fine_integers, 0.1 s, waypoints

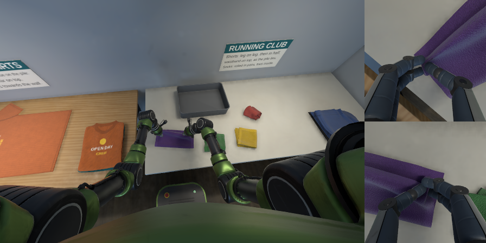R 507 -104 849, 29 0 -96, 14 -99 4, 0, tips 0 -7 142, 12 2 143, -12 10 146. L 547 112 848, 32 0 -95, -82 -50 -28, 0, tips 0 8 143, 12 -9 145, -12 -8 145. Base. Camera 100 -7 1774, 48 -5 -88, -11 -99 0
50718,-10434,84855,30773,2327,4602,0,0,-676,14222,1151,243,14282,-1152,1005,14562,54697,11179,84784,-25563,14664,-4151,0,0,752,14261,1152,-882,14520,-1151,-807,14492,0,0,0

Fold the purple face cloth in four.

51116,-10479,84255,30788,2353,4550,0,0,174,13830,1152,155,14208,-1151,88,14172,55095,11134,84184,-25561,14676,-4136,44,0,-77,13882,1152,-5,14138,-1151,-67,14196,-47,7,1
